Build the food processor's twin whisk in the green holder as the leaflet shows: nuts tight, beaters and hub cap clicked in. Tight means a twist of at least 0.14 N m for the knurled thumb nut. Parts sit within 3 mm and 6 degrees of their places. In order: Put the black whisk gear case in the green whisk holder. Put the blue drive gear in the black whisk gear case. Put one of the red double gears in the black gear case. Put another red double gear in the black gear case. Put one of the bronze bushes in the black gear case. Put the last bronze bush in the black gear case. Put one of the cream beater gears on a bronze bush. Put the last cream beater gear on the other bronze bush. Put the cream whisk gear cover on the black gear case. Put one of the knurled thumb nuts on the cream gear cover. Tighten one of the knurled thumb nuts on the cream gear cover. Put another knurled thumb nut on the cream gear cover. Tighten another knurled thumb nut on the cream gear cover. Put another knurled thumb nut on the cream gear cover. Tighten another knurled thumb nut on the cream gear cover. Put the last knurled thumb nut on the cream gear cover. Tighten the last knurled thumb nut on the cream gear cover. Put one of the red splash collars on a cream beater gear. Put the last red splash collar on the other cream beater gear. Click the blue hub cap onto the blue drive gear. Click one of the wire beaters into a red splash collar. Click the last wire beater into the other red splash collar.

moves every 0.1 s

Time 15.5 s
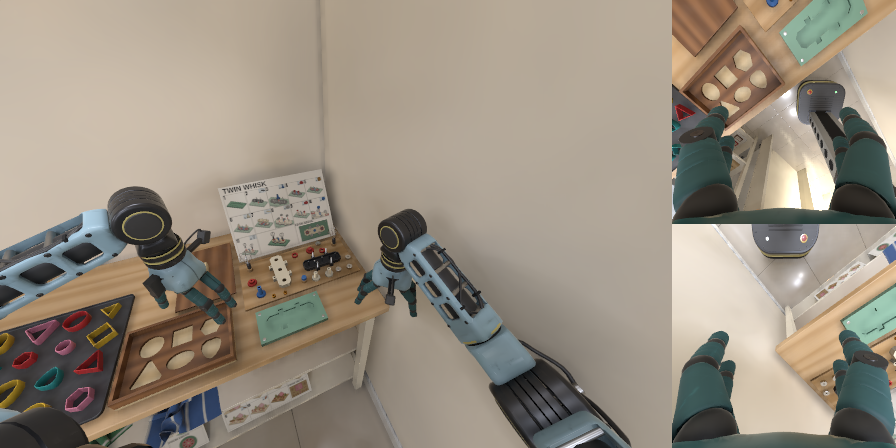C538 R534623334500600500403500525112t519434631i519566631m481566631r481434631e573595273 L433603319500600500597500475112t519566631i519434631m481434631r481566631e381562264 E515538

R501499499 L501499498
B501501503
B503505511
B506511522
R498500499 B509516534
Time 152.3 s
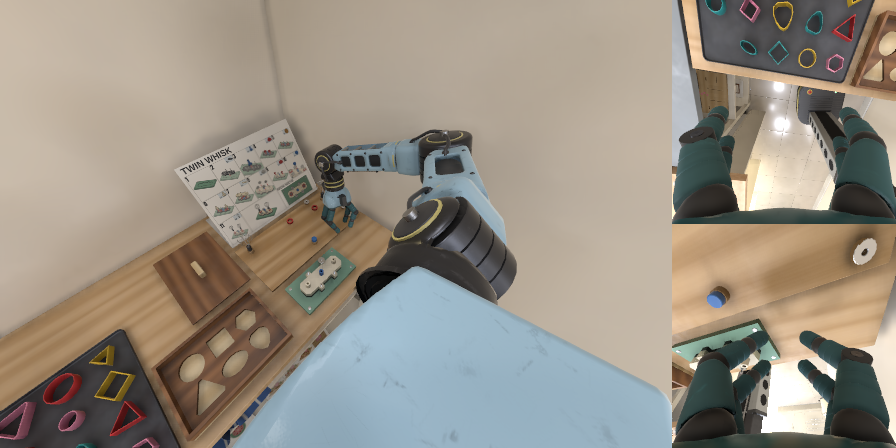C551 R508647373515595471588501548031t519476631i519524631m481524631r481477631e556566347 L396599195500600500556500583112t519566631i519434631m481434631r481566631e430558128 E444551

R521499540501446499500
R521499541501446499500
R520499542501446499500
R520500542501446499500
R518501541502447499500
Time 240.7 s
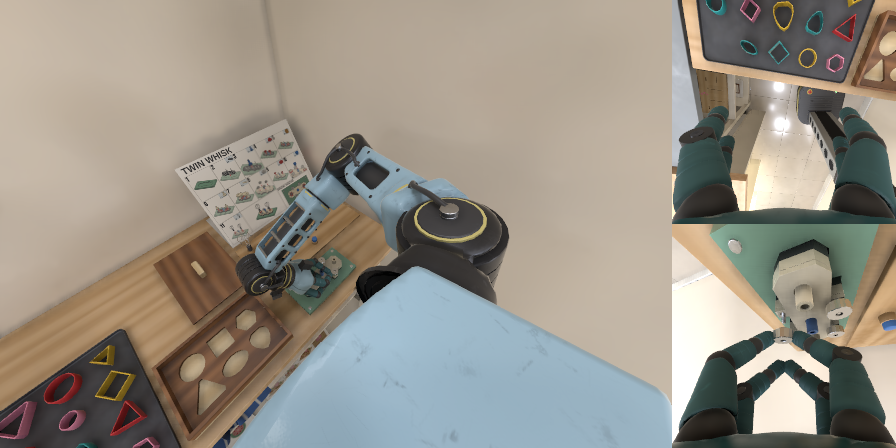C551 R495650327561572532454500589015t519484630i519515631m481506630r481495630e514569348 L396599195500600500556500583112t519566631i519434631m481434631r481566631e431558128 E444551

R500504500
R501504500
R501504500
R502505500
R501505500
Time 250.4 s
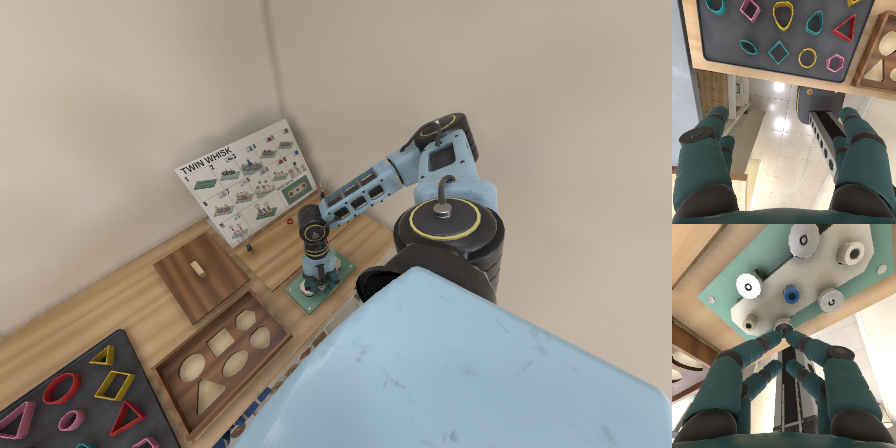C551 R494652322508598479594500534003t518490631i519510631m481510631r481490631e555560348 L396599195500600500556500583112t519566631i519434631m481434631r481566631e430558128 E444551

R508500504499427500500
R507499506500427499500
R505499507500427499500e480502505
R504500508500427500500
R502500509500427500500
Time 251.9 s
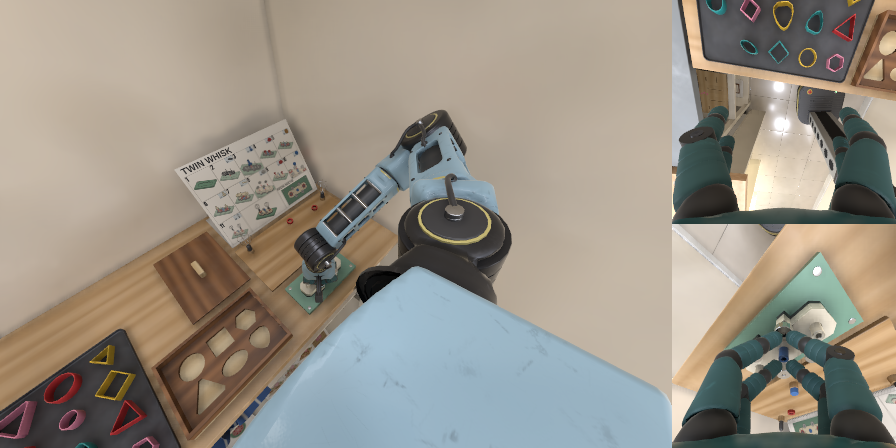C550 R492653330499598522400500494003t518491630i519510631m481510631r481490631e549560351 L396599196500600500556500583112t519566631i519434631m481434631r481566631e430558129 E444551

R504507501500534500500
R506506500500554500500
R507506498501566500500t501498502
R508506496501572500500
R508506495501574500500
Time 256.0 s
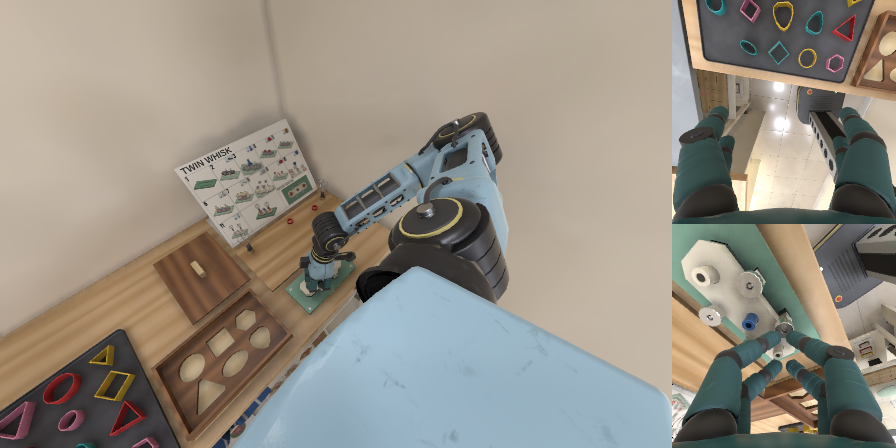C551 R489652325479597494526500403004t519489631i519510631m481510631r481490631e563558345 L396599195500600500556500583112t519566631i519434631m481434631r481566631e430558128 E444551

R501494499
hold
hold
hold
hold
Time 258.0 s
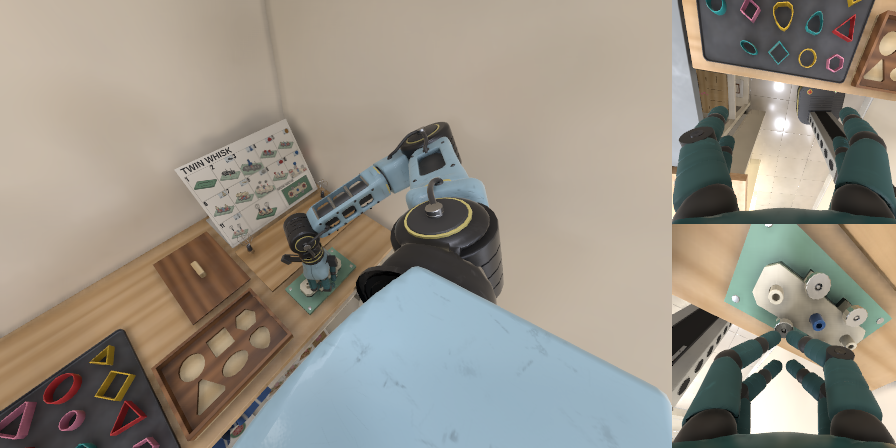C551 R497652325522598497514500599004t519489631i519510631m481510631r481490631e550564349 L396599195500600500556500583112t519566631i519434631m481434631r481566631e430558128 E444551

R500500508500429499500
R497500508500429500500
R496500507500428500500
R495499506500428500500
R494500504501429500500
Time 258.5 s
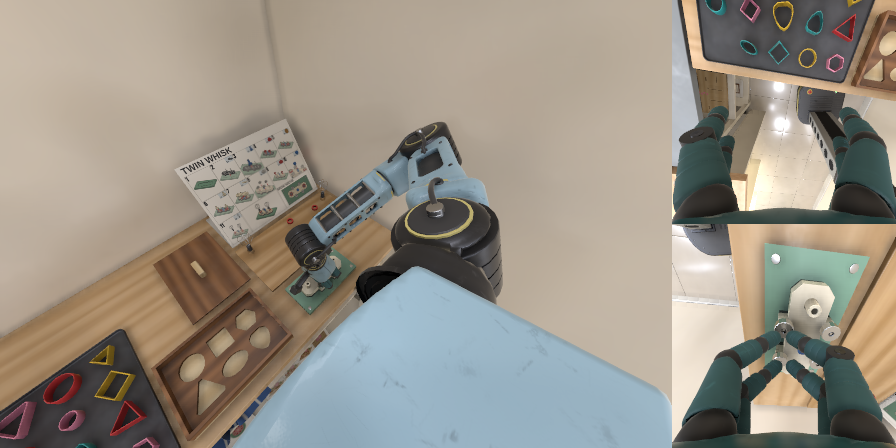C551 R495652329511598519413500550004t519489631i519510631m481510631r481490631e550564349 L396599195500600500556500583112t519566631i519434631m481434631r481566631e430558128 E444551

R493501502501434500500
R494503501500441500500e507492499
R496506500500461500500e504495500
R499507500500483500500
R502506499500511500500
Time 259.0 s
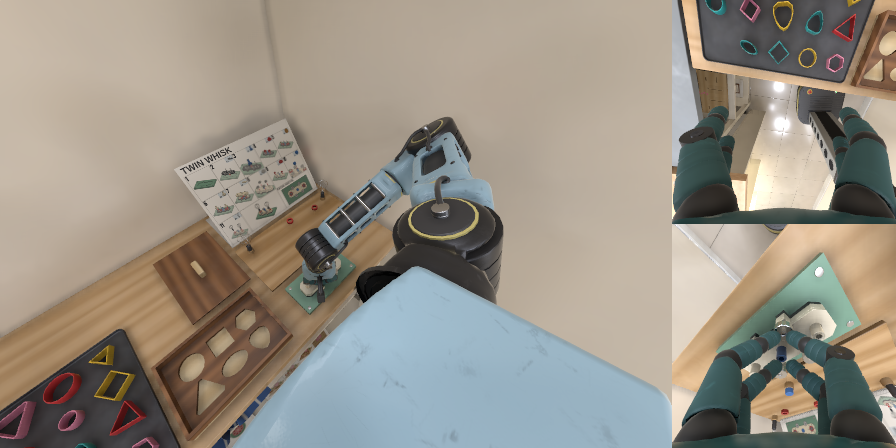C551 R492653330497597523401500489004t519489631i519510631m481510631r481490631e552562349 L396599195500600500556500583112t519566631i519434631m481434631r481566631e430558129 E444551

R506505499500534500500t500501500
R508505499500554500500
R509504497500566500500
R509504495500572500500
R508504494500574500500
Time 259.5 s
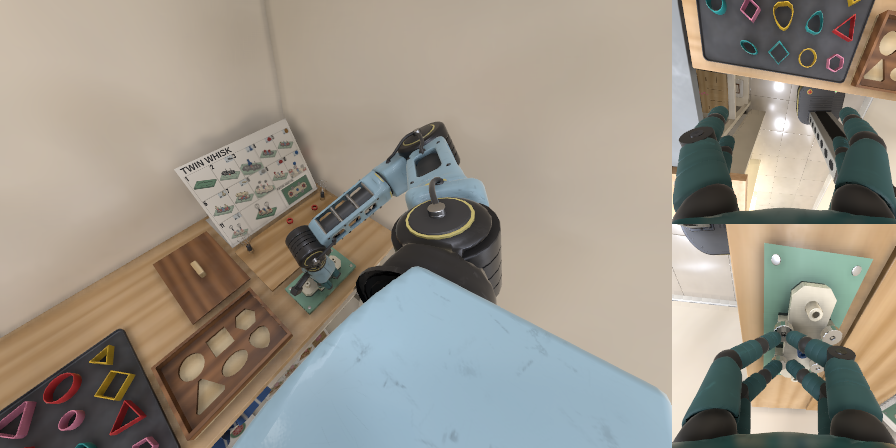C551 R495653329514598516425500567004t518490631i519510631m481510631r481490631e549565350 L396599196500600500556500583112t519566631i519434631m481434631r481566631e430558129 E444551

R507504492500575500500
R505504491500576499500
R503504491500576499500t501501501
R501504490500575499500i500500501e505499499
R499504491500575499500e507496499
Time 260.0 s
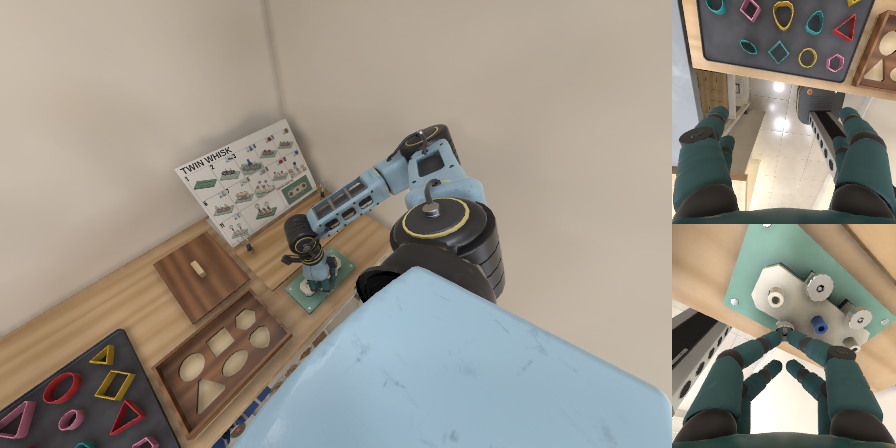C550 R496653325521598494527500596004t518491631i519511631m481510631r481490631e550565350 L396599196500600500556500583112t519566631i519434631m481434631r481566631e430558129 E444551

R498505492500575499500t502500500
R496505493500575499500
R495505494499576499500
R493505496499576500500i500499500 L501499501
R493505498499575500500
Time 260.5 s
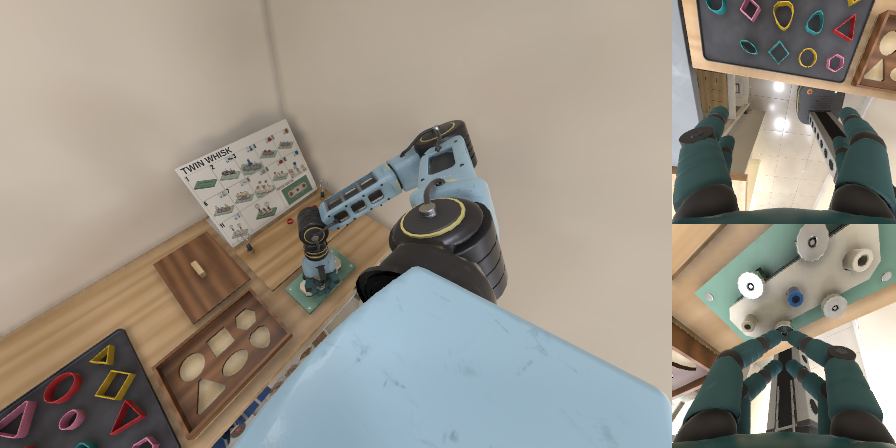C550 R494653322506598480596500529004t519491631i519511631m481510631r481490631e556563348 L396599196500600500556500583112t519566631i519434631m481434631r481566631e430558129 E444551

R493505500499575500500t500499500i500498500
R493505502498575500500
R493505504498575500500i500498501
R494505506498575501500t500500501
R496505507499575501500i500499501
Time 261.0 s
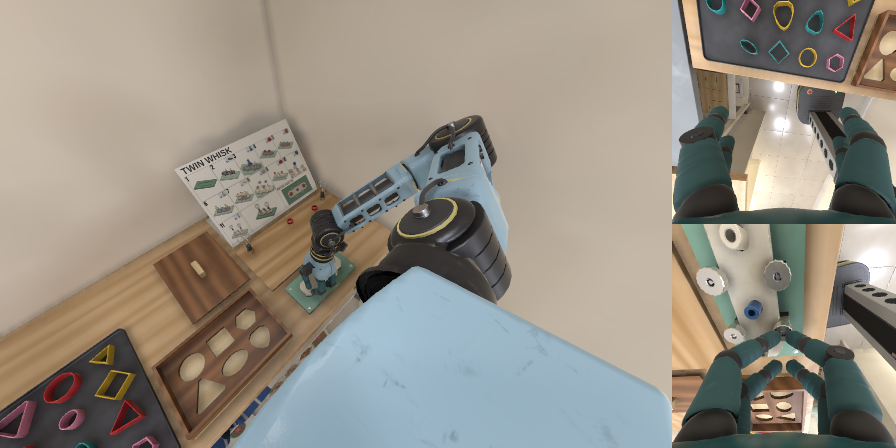C550 R489653324482598488560501420004t519489631i519509631m481510631r481490631e562560346 L396599196500600500556500583112t519566631i519434631m481434631r481566631e430558129 E444551

R497505508499575501500
R499505509499571501500
R500505508498563501500t501501500
R501505506499542501500i500500501
R501505503499522501500
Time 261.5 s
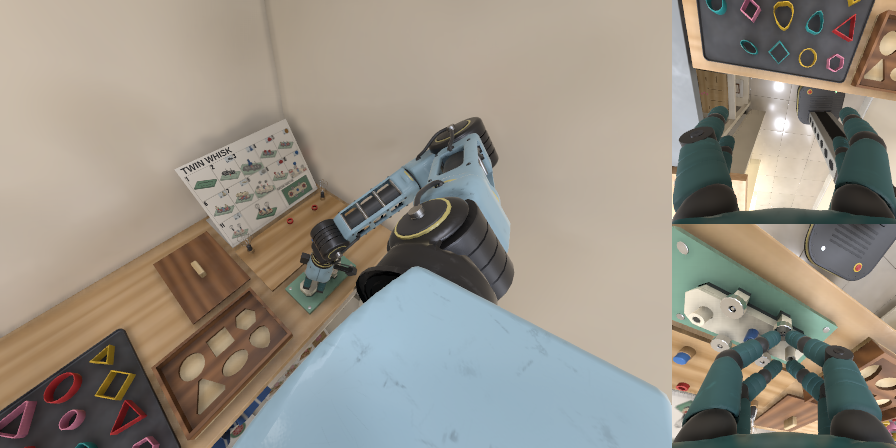C550 R488653327479598506477501403004t519489632i519509631m481510631r481490631e562560346 L396599196500600500556500583112t519566631i519434631m481434631r481566631e430558129 E444551

Ri500501500
R501505501t501502499
hold
R501504500
R501500500t500502500
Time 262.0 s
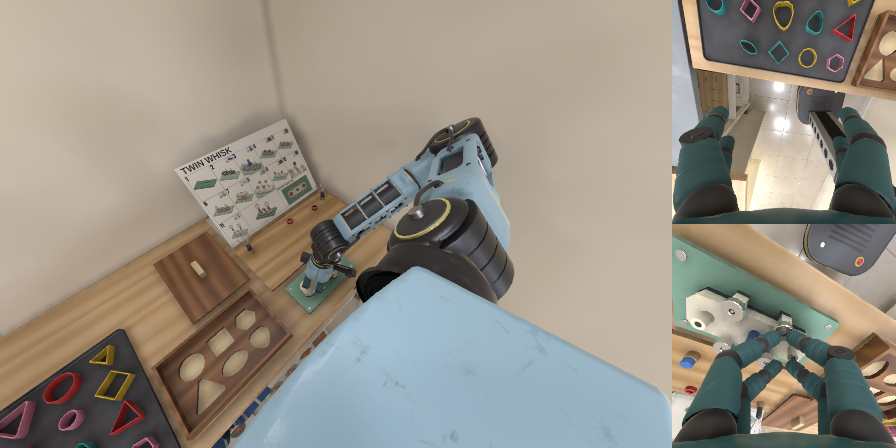C551 R488653327479597506474500403004t519490631i519510631m481510631r481490631e562561346 L396599196500600500556500583112t519566631i519434631m481434631r481566631e430558129 E444551

R501497500500498500500
R501495497500482500500
R501495494500462500500
R502497492499445500500t500499500
R503499492499435500500
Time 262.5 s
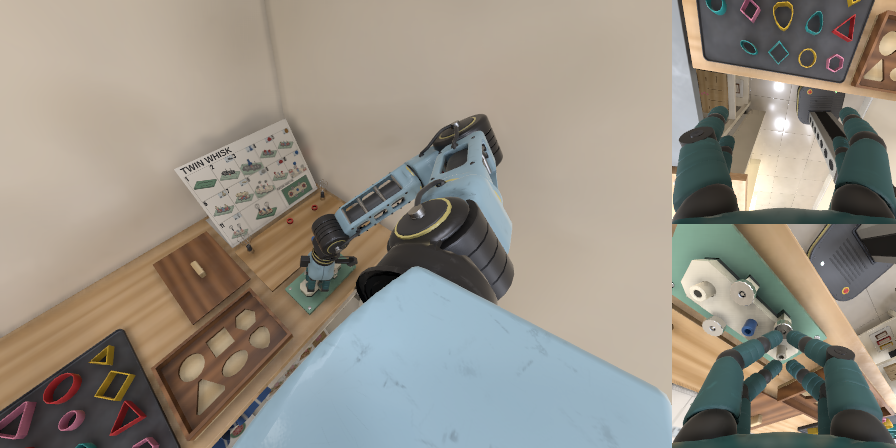C551 R489652325479598496520500402003t519491631i519510631m481510631r481490631e563559345 L396599195500600500556500583112t519566631i519434631m481434631r481566631e430558129 E444551

R504499492499430501500
R505499493500428501500
R507500494500428501500e491504504
R509500495500427500500e487504506
R509499497500427500500
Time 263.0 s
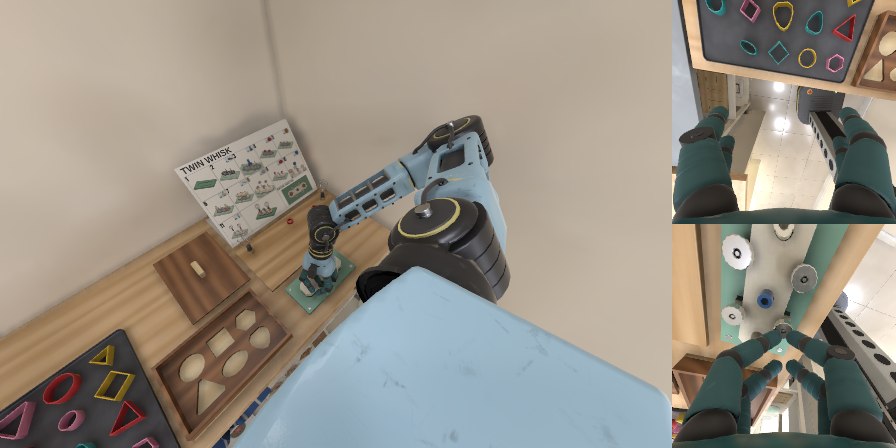C551 R492652322493597479596500471004t519490631i519510631m481510631r481490631e561560346 L396599195500600500556500583112t519566631i519434631m481434631r481566631e430558128 E444551

R510499499500427500500
R510500500500428499500
R509500503500428499500
R508500504500428500500
R507499506500428500500
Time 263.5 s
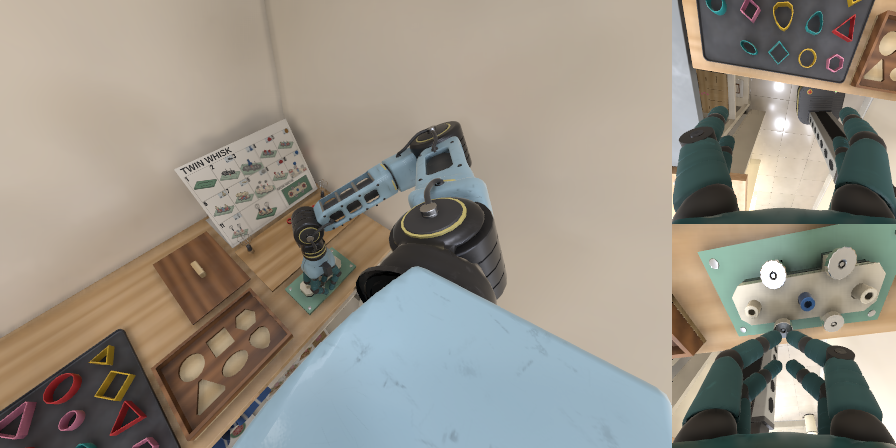C551 R496652323516598484570500572004t519490631i519510631m481510631r481490631e554563348 L396599195500600500556500583112t519566631i519434631m481434631r481566631e430558128 E444551

R505500507500428500500
R504500508500428499500
R502500508500428499500
R500499508500428500500e492500502
R498499508500428500500e495499501
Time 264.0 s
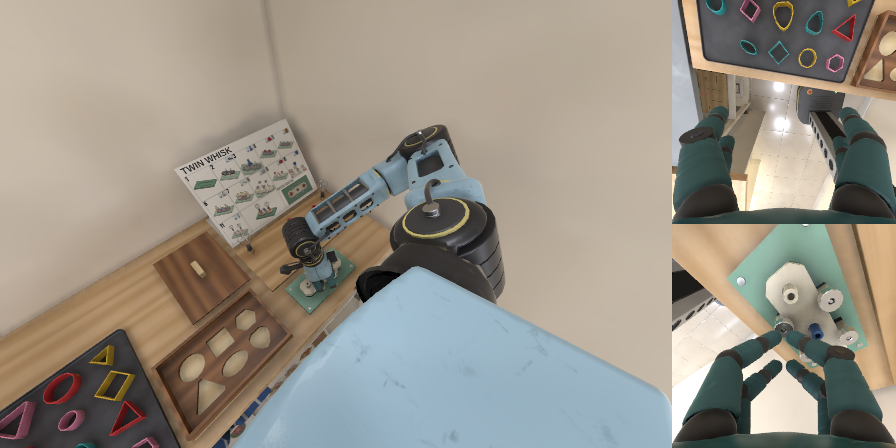C551 R497652327521598507469500595004t519490631i519510631m481510631r481490631e550565349 L396599195500600500556500583112t519566631i519434631m481434631r481566631e430558128 E444551

R496499507500428500500e499496501
R495500506500429500500
R494500505500429500500
R494502503500433500500
R494503501501441500500
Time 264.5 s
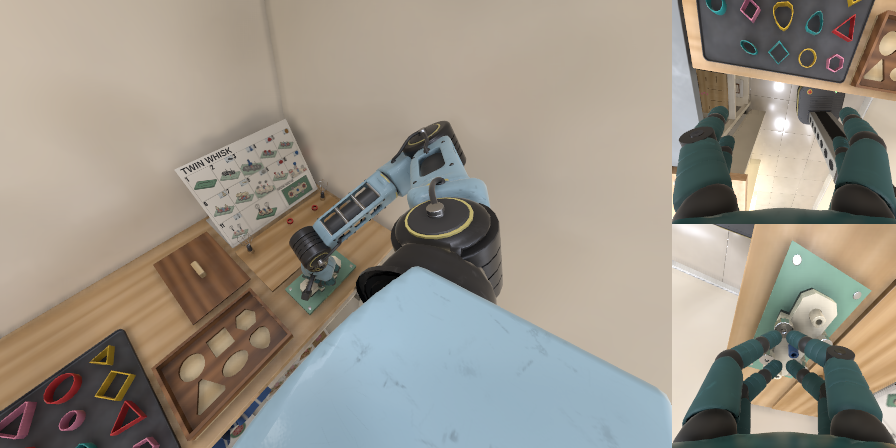C551 R494653330504598522402500520004t519490631i519510631m481510631r481490631e551564349 L396599195500600500556500583112t519566631i519434631m481434631r481566631e430558128 E444551

R496506500501460500500
R499508500500483500500
R502506500500511500500
R505505500500534500500
R507505499500553500500
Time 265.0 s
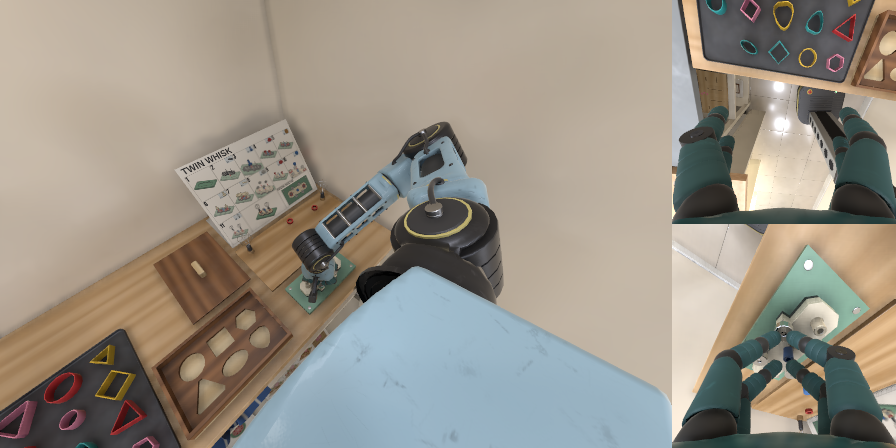C550 R493654330504597522402500518004t519490631i519510631m481510631r481490631e551564349 L396599196500600500556500583112t519566631i519434631m481434631r481566631e430558129 E444551

R509505497500565500500
R509505495500571500500t500501500
R508505494500574500500e491505501
R506504492501574500500i500499500e494503501
R505504491501574499500e498503500
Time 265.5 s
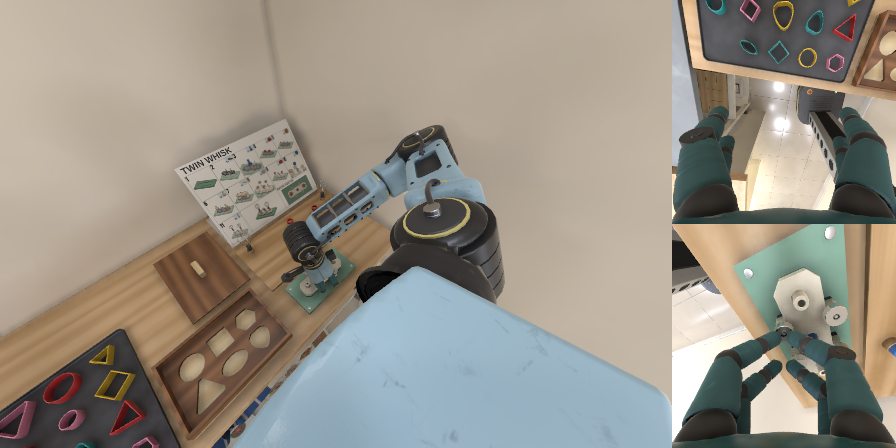C550 R496654327520598507466500594005t518490631i519511631m481510631r481490631e549566350 L396599196500600500556500583112t519566631i519434631m481434631r481566631e430558129 E444551

R503504491500574499500e502501499
R501504491500574499500
R499504491500575499500
R497504492500575499500
R496504493499574500500t501500500
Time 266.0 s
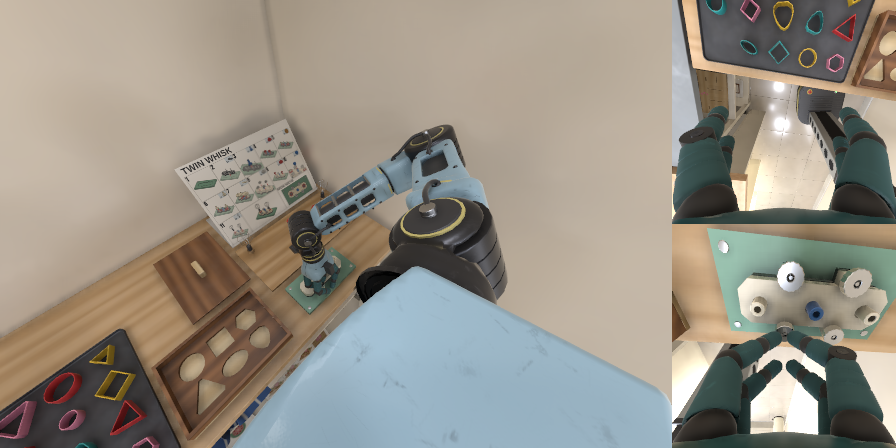C551 R495654323516598485569500573005t518490631i519511631m481510631r481490631e552565349 L396599196500600500556500583112t519566631i519434631m481434631r481566631e430558129 E444551

R494505495499574500500t501500501i500498501
R493504496499574500500
R493505498499574500500t501500501i500497501
R493505500499574500500
R493505502498574500500
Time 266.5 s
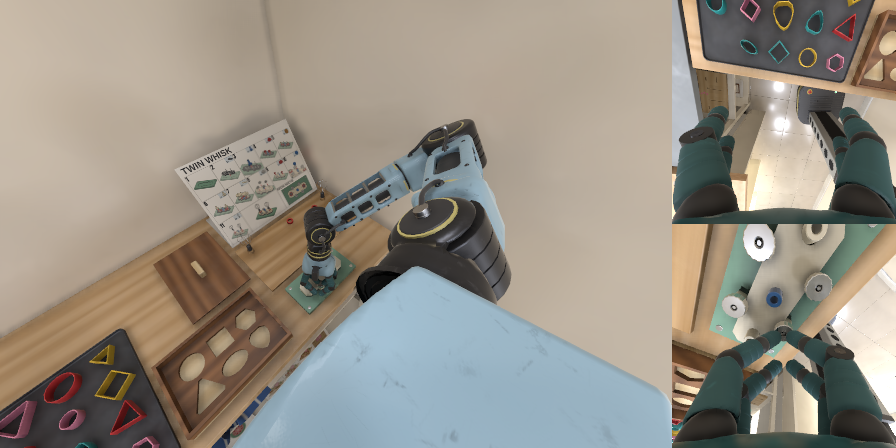C550 R491654322493598480596501473004t519490632i519510632m481510631r481490631e559562347 L396599196500600500556500583112t519566631i519434631m481434631r481566631e430558129 E444551

R493505504498575500500i500498500
R494505506498574501500
R495505507498574501500
R497505508498573501500
R499505508499570501500t501501499
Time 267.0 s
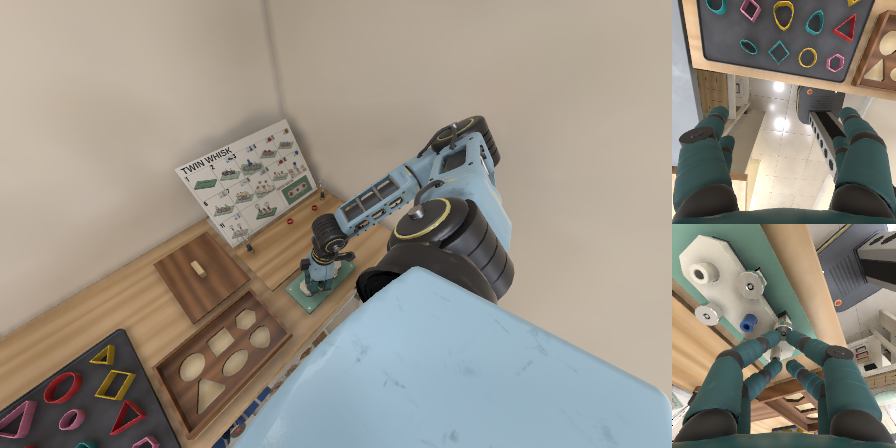C550 R488654325478598496520501402004t519489632i519510632m481510631r481490631e563560346 L396599196500600500556500583112t519566631i519434631m481434631r481566631e430558129 E444551

R500505508499562501500i500498499
R501505505499542501500
R501505503499522501500
Rt500502500i500499500
hold
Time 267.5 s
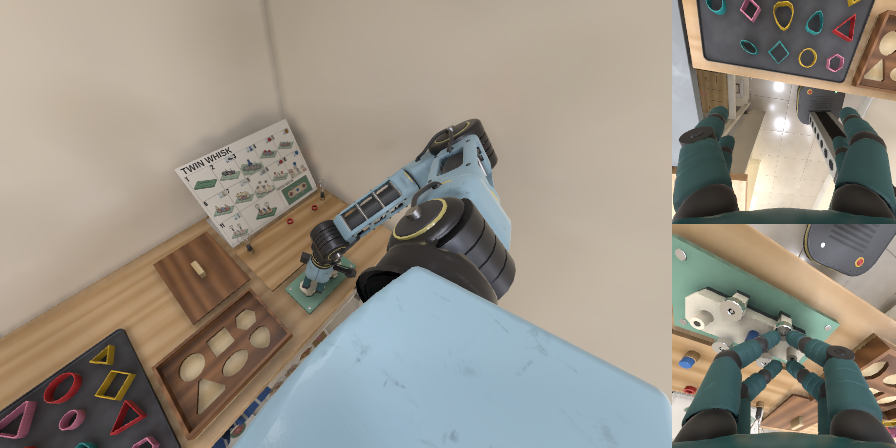C550 R488654327479598506474501403004t519489631i519510631m481510631r481490631e562561346 L396599196500600500556500583112t519566631i519434631m481434631r481566631e430558129 E444551

hold
R501500500t500502500
R501497500500499501500t500503500
R501495498500484501500
R501495495500467502500t500502499
R502496493499451502500i500499499
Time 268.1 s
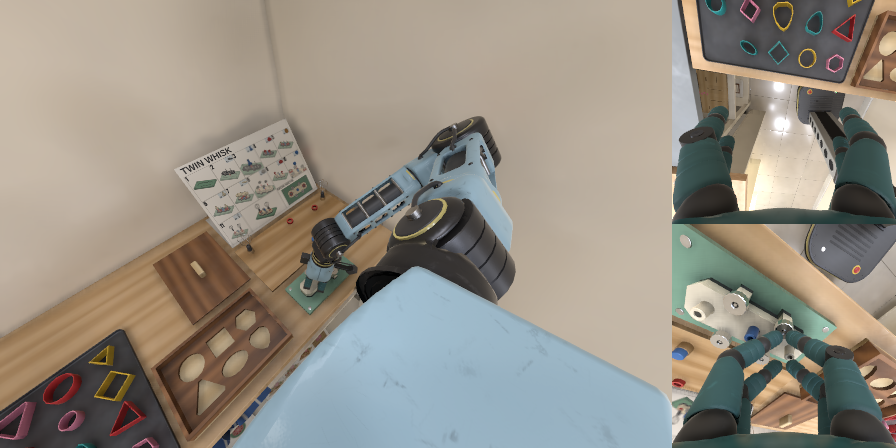C551 R489652326477597502491500400001t519492631i519509631m481510631r481490631e564559345 L396599195500600500556500583112t519566631i519434631m481434631r481566631e430557128 E444551

R503498493499443503500t500499500i500501500
R503499493499439503500t500498500
R504499494499437503500
R505499495498436502500t500499500
R506499495498436501500
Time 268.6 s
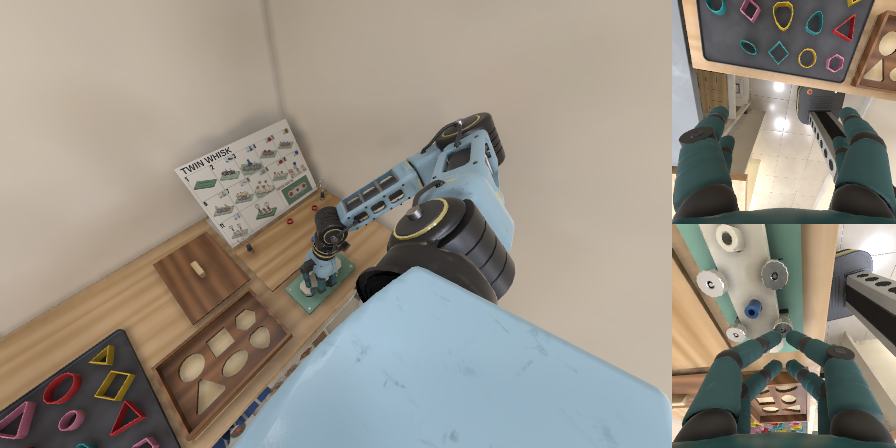C551 R490652323482596481572500431004t519490631i519510631m481510631r481490631e564558345 L396599195500600500556500583112t519566631i519434631m481434631r481566631e430558128 E444551

R507500496497437501500e485509506
R507500497497437501500e482509507
R507501499497441501500
R507503500498447500500
R505509500499465500500
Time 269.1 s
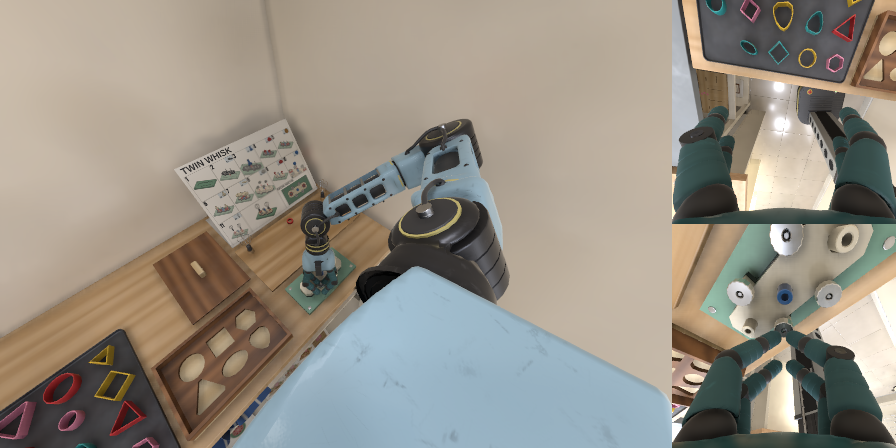C551 R493652322504595470599500514004t519490631i519510631m481510631r481490631e557562347 L396599195500600500556500583112t519566631i519434631m481434631r481566631e430558128 E444551

R503514500
R501512499500503500500
R500511499500517500500
R499511500499529500500
R498511500498537500500
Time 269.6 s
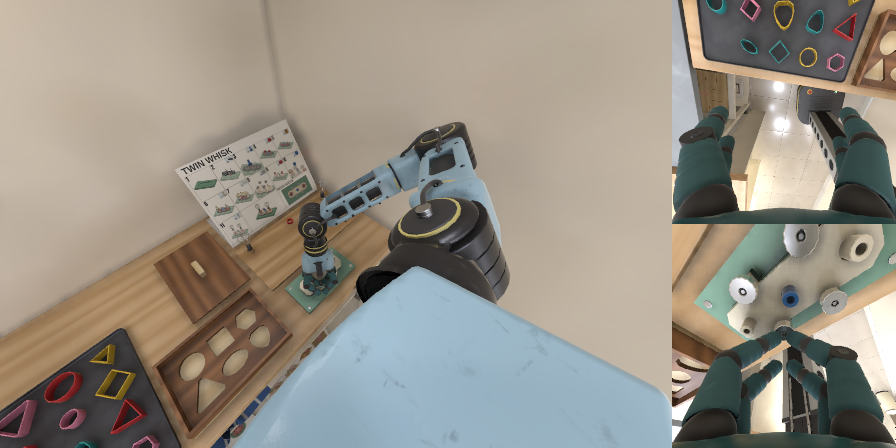C550 R493654323503596471599500512004t518490630i519510630m481510631r481490631e556563348 L396599196500600500556500583112t519566631i519434631m481434631r481566631e430558130 E444551

R497511500498542500500t501500501
R497510501498544500500t501500502i500499502
R497510501498544500500
R497510502498544500500
R497511502497544501500t502499501i500500502
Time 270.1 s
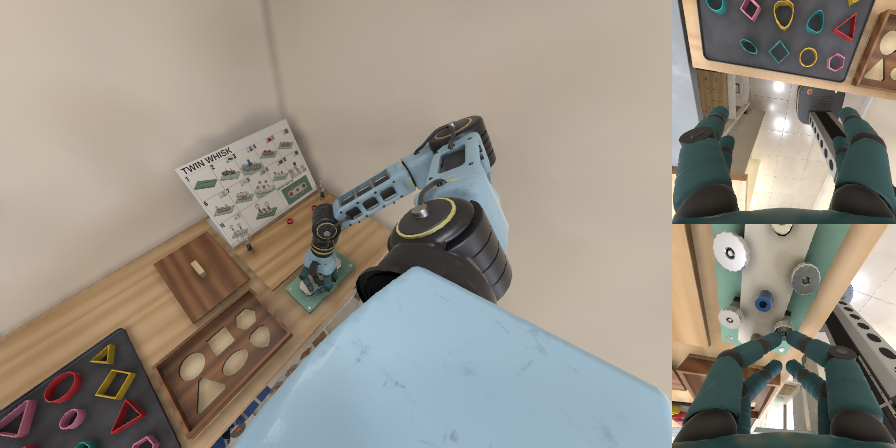C550 R490654323485596475588501452003t517490631i519510630m481510631r481490631e562560347 L396599196500600500556500583112t519566631i519434631m481434631r481566631e430558130 E444551

R497511503497544501500i500500502
R498511503497542501500
R498511503498537501500t504499501i500500503
R499511503498526501500i500501503
R500511503t505500500
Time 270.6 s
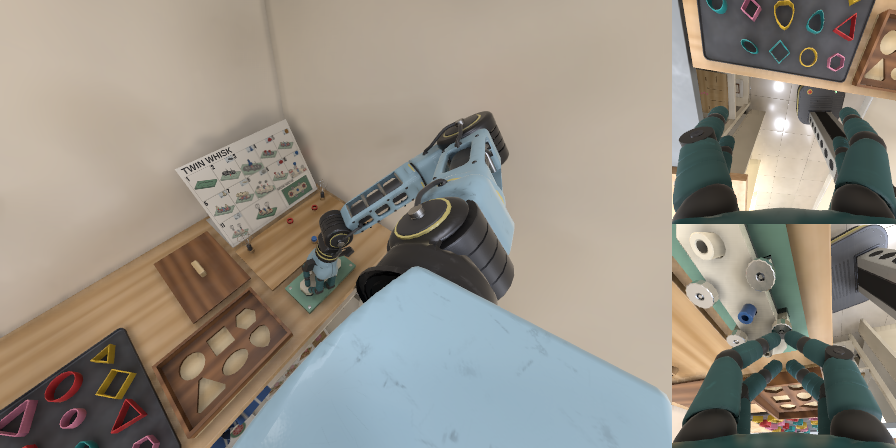C550 R489654325473595487549502413003t517489632i519508631m481510631r481490631e565558346 L396599196500600500556500583112t519566631i519434631m481434631r481566631e430558130 E444551

Rt504501500
R502511503498502500500t504501500i500503502
Rt504501500i500504502
Rt505501500
R503511502499503500500t505501500i500505502
